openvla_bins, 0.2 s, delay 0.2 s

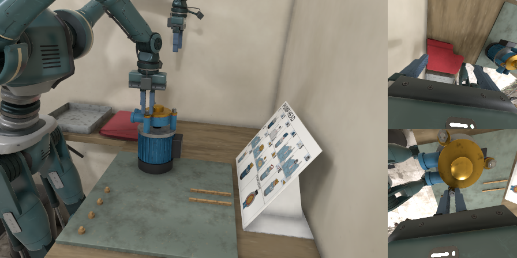R -148 -62 946, -8 92 38, 100 8 3, 13. L -69 -343 1244, -8 92 38, -8 37 -93, 110. Base. Camera 553, 8 -92 -38

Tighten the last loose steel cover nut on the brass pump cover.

128 128 128 128 127 128 54 128 128 128 128 128 128 255 128 128 128
